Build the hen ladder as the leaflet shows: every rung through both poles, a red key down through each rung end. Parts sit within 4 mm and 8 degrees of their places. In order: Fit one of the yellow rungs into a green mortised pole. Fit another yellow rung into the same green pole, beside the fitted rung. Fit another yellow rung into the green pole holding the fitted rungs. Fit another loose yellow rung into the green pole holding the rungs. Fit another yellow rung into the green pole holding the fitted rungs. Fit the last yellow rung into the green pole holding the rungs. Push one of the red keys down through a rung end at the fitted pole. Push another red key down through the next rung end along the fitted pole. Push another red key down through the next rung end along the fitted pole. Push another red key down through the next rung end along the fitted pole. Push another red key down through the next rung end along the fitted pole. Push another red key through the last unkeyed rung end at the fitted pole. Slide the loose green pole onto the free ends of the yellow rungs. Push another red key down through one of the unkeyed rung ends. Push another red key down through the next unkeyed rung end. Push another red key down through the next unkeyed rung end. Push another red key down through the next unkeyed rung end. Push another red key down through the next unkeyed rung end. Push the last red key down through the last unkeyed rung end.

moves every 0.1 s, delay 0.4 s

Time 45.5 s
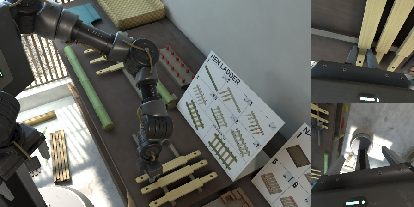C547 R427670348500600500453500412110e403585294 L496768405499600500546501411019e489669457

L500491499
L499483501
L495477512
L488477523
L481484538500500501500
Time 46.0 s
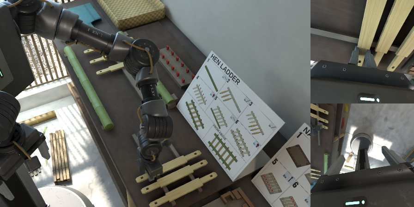C547 R427670348500600500453500412110e403585294 L496767405499600500546501411019e489669457

L475493548499500502500
L472498553
L472499553499500502500e492495552
L472499552
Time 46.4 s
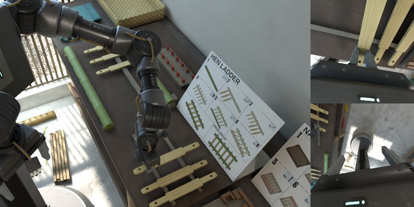C547 R427670348500600500453500412110e403585294 L492758413499600500546500411019e491665468

L473499551
L472499552500500501500
L472498553500500502500
L472498554499500502500
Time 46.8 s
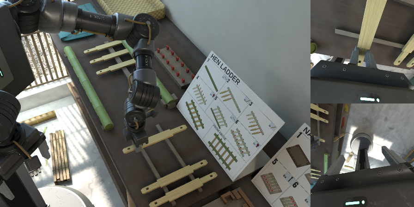C547 R427670349500600500453500412110e403585294 L480757434497600498546500411019e487663490

L473499552
L473499552499500501500
L473498552
L473498551500500501500
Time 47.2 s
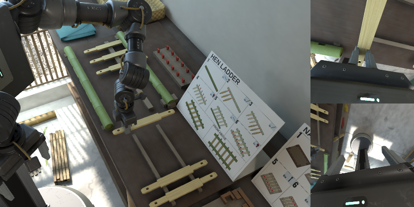C547 R427670348500600500453500412110e403585294 L469757456495600498546500411019e479660512

L472498551500500502500
L472498552499500502500
L472498552
L472498552
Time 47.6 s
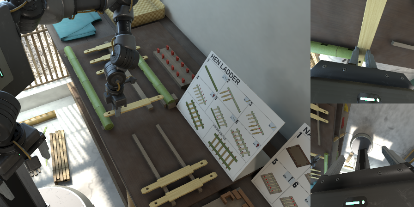C547 R427670349500600500453500412110e403585294 L459756475495600497546500411019e469655527

L472499552499500501500
L473500551
L475503548499500501500
L482511535
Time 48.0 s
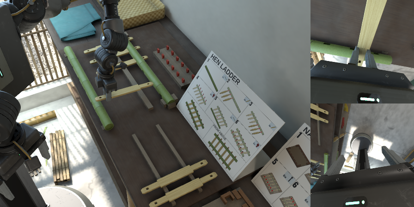C547 R427670349500600500453500412110e403585294 L445756499492600496546500411019e451640544

L489517522
L495514508
hold
hold
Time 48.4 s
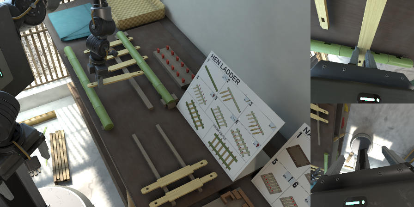C547 R427670349500600500453500412110e403585294 L435758517491599495546500411019e444631549

L500499499
hold
hold
L505501502
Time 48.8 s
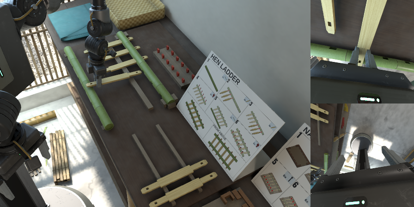C547 R427670349500600500453500412110e403585294 L434761520491599495546500411019e445634548

L509502504501499500500
L511504505
L511505505501500499500
L511506505501500497500
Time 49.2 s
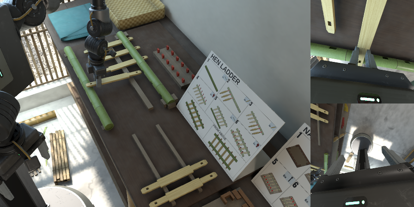C547 R427670349500600500453500412110e403585294 L434761520491599495546500411019e445634548

L510507505502500496500
L510509506502500495500
L512509507503500495500
L516507508502500496500
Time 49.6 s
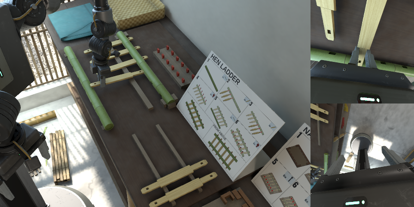C547 R427670348500600500453500412110e403585294 L439763522492600496547500412019e446635548

L520504510501500497500
L521502511
L520500510
L512500506501500500500
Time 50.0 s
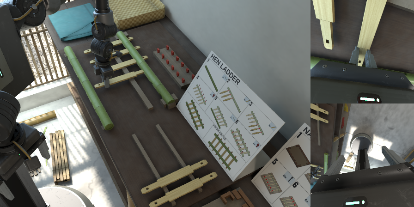C547 R427670349500600500453500412110e403585294 L444767525498600499547500412019e447637547

hold
hold
L500499500
L500499500500500500513
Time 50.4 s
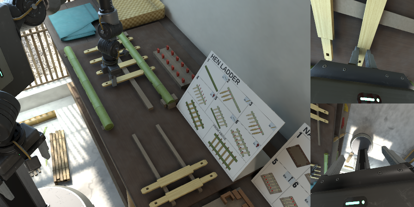C547 R427670349500600500453500412110e403585294 L452767529499600500547500412019e447637547

hold
hold
L500500500
L500498500
L500486500
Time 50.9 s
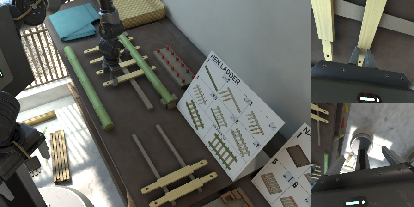C547 R427670349500600500453500412110e403585294 L452767529499600500547500412020e447637547

L501474497
Re500500500 L505475485e490485506
L510484469
L515493455
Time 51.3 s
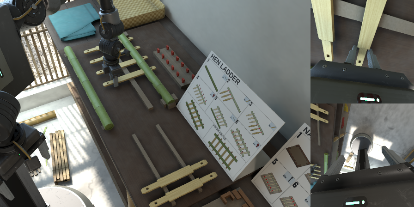C547 R427670349500600500453500412110e403585294 L452767529499600500547500412032e447636547

L517499449
L520501446
L520501446
L519500445
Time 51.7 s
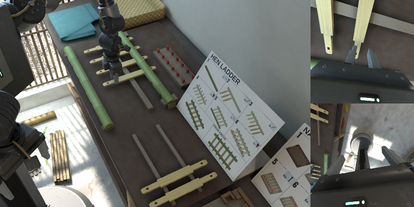C547 R426670349500600500453500412110e403585294 L455758520500600500547500412032e446634548

L518500446
L519500446
L520501446e535523461
L520501446
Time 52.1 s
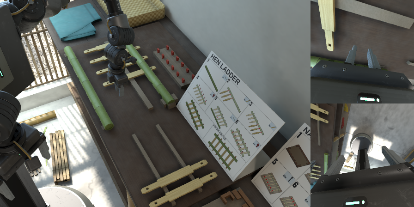C547 R427670349500600500453500412110e403585294 L463758499499600500547500412032e457644540

L520500446
L519500446
L518500445
L518500446
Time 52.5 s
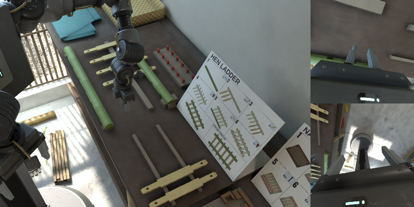C547 R427670349500600500453500412110e403585294 L471758477499600500547500412032e471654525

L519500446
L519500446
L519500445
L519500445500501500500
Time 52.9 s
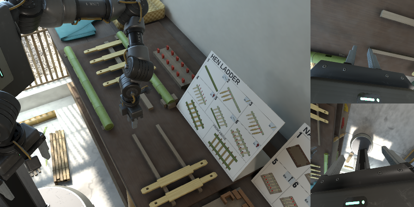C547 R427670349500600500453500412110e403585294 L479759454499600500547500412032e482661506

L519500445
L518500446
L518500447e505499445
L518500447
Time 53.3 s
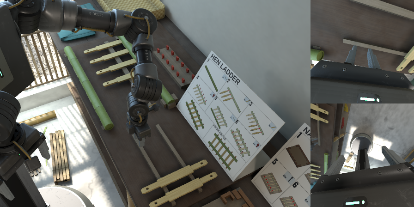C547 R427670348500600500453500412110e403585294 L487759432499600500547501412032e489665484

L518500449
L515500459
L511499469
L506499484
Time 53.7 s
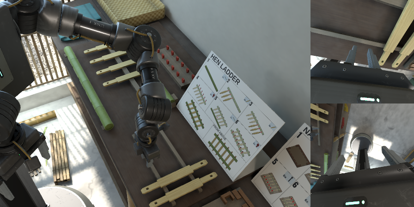C547 R427670348500600500453500412110e403585294 L495759410499600500546501411032e491665462

hold
hold
hold
hold
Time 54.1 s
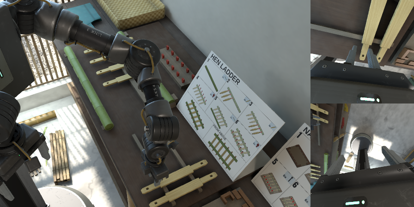C547 R427670348500600500453500412110e403585294 L501759394499600500546501411032e489665447

hold
L500512500
L500523500
L500524501
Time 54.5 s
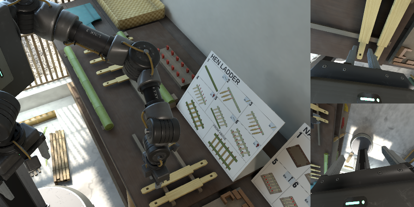C547 R427670349500600500453500412110e403585294 L501759394499600500546501411032e489665447

L501516500
L500509500
hold
hold
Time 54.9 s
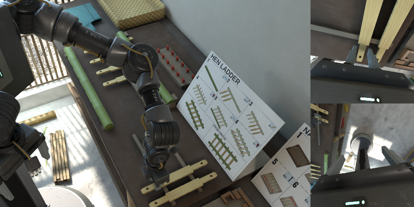C547 R427670348500600500453500412110e403585294 L501765394499600500546501411032e488668446

L500499500500500500468
hold
hold
hold
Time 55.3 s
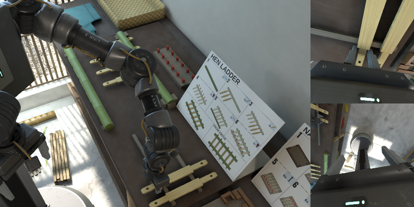C547 R427670348500600500453500412110e403585294 L501768394499600500546501411032e487670445

L500499500
L500491500
L499483502
L495477510
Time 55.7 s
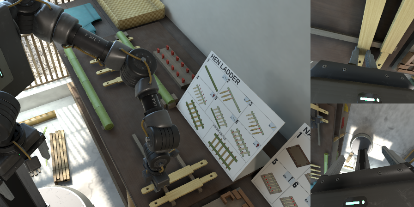C547 R427670348500600500453500412110e403585294 L501768394499600500546501411019e487670445

L489477520
L482484534500500501500
L477493544
L474499549499500502500
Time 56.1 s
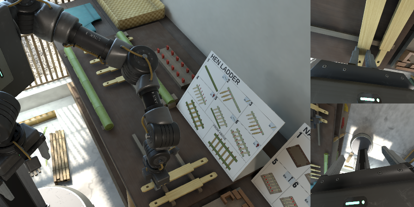C547 R427670348500600500453500412110e403585294 L501762395499600500546500411019e489667448

L474499549e499497551
L475498549499500502500e496496550
L474498548
L474499548
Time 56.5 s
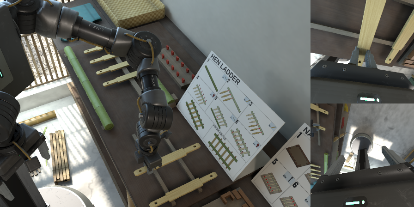C547 R427670348500600500453500412110e403585294 L493758409499600500546500411019e491666462

L474499548500500501500
L475499549500500502500
L475499549499500502500
L475499549
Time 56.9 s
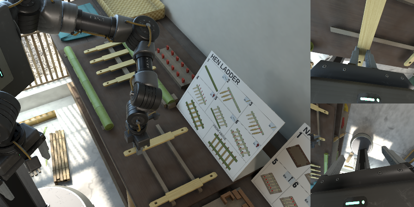C547 R427670348500600500453500412110e403585294 L481757431497600498546500411019e488665488

L474498549499500501500
L474498548500500502500
L474498548
L475499548499500501500
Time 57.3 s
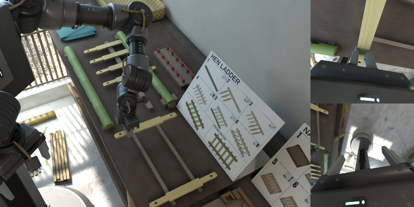C547 R427670349500600500453500412110e403585294 L471757451495600497546500411019e480662508

L475498548499500501500
L474498548
L474498548499499501500
L475501548499499501500
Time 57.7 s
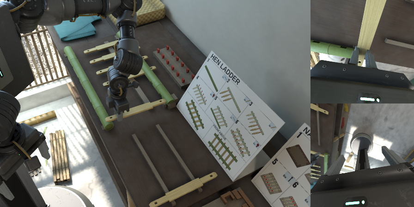C547 R427670348500600500453500412110e403585294 L460756471493600497546500411019e469656526

L477505543499500501500
L483512531
L491516518
L497512507
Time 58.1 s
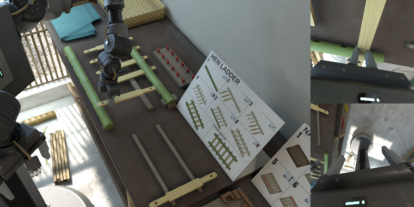C547 R427670349500600500453500412110e403585294 L449756491492600495547500412019e456645541

hold
hold
hold
hold
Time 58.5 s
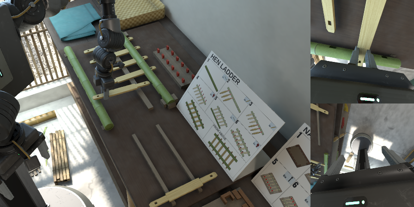C547 R427670349500600500453500412110e403585294 L445761500491599495546500411019e452643544

L500500500
L501500500
L502500501500500501500
L504501501
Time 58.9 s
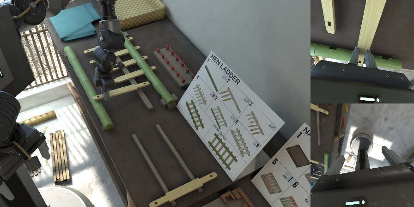C547 R427670349500600500453500412110e403585294 L444761500491599495546500411019e452643544

L506501503
L508502504
L510504505501500499500
L511506505501500497500
L511507505502500496500
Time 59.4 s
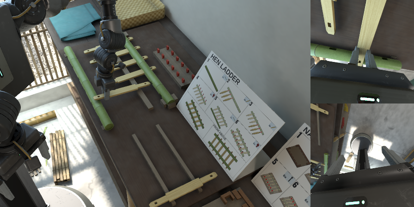C547 R427670348500600500453500412110e403585294 L446761500490599495546500411019e452643543

L510507506502500496500
L511509506503500495500
L514508507502500495500
L518506509502500497500
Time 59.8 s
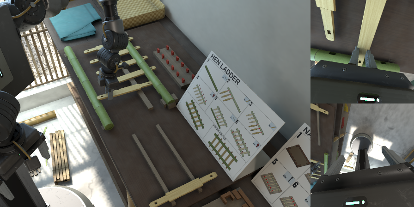C547 R427670349500600500453500412110e403585294 L450763502492600496546500411019e453644543

L521503511501500498500
L521501510
L516500508
L508499504
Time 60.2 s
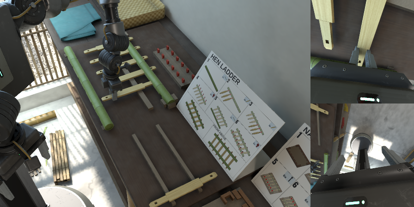C547 R427670349500600500453500412110e403585294 L455767505498600499546500411019e453645542

hold
hold
hold
L501500500500500500513
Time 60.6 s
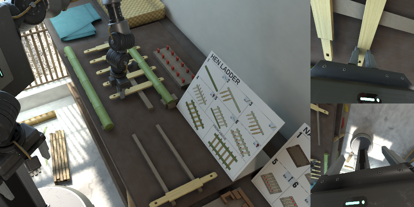C547 R427670349500600500453500412110e403585294 L462767509499600500546500411019e454645542

hold
hold
hold
L499493500
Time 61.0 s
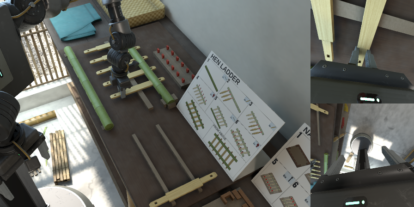C547 R427670348500600500453500412110e403585294 L462767509499600500546500411019e454645542

L499479500
L502473492
L507479478
L512489464
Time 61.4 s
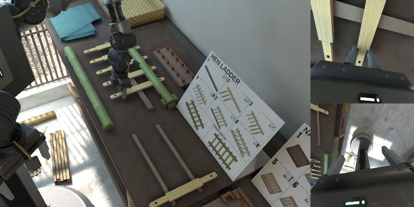C547 R427670349500600500453500412110e403585294 L463767509499600500546500411032e453644542

L516496454e523520481
L518500449e529524474
L519501448e532525467
L518501448501500500500
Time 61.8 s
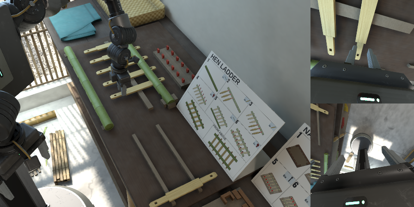C547 R426670349500600500453500412110e403585294 L464758503499600499546500411032e454642542

L518500448
L518500448
L518500448
L518501448
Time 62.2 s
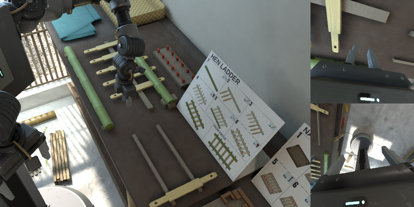C547 R427670349500600500453500412110e403585294 L472758483499600500546500411032e467652530

L518501448
L517500448
L517499448e520507451
L518500448
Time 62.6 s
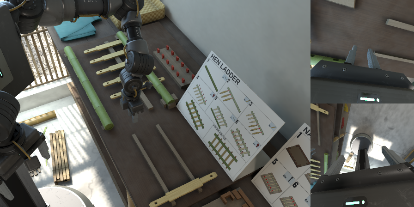C547 R427670349500600500453500412110e403585294 L480758462499600500546501411032e478660513

L518500449
L518500448
L518500448
L518500448
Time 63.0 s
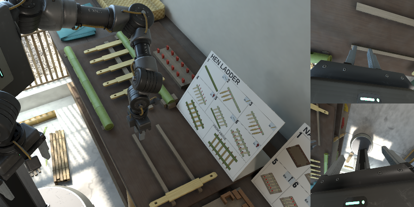C547 R427670349500600500453500412110e403585294 L487758441499600500546501411032e486664493

L517500448
L517500448
L517500449
L518500450
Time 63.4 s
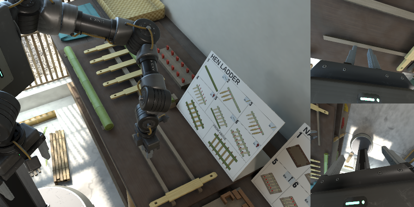C547 R427670348500600500453500412110e403585294 L494759422499600500546501411032e490666477

L518500450
L515500456500500499500
L512499466
L507500479
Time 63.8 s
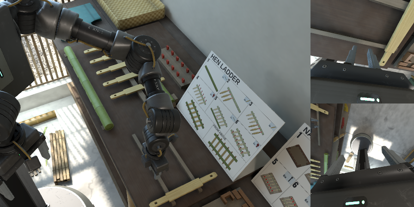C547 R427670348500600500453500412110e403585294 L502759398498600500546501411032e489666448

L504499491
hold
hold
hold
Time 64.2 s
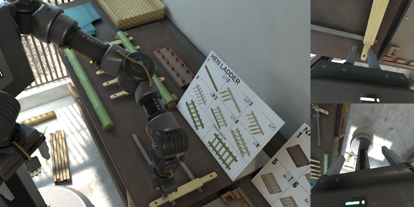C547 R427670348500600500453500412110e403585294 L508759381499600501546501411032e484664429

L500512500
L500523500
L500524501
L501517501
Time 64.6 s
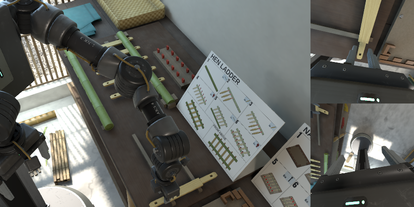C547 R427670349500600500453500412110e403585294 L509759380499600500546501411032e484664429

L500508500
hold
L500500500
L500500500500500499468
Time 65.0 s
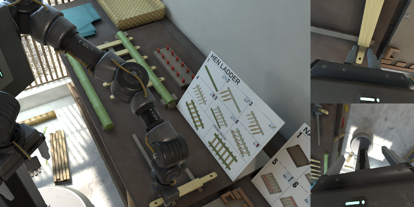C547 R427670348500600500453500412110e403585294 L509766381499600501546501411032e480669425

hold
hold
hold
hold
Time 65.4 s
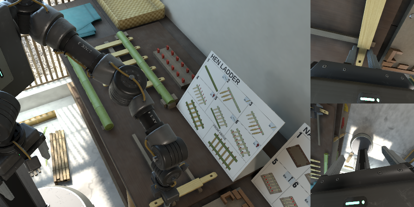C547 R427670349500600500453500412110e403585294 L509768381499600500546501411032e480669425

hold
L500499500
L500491500
L499483502
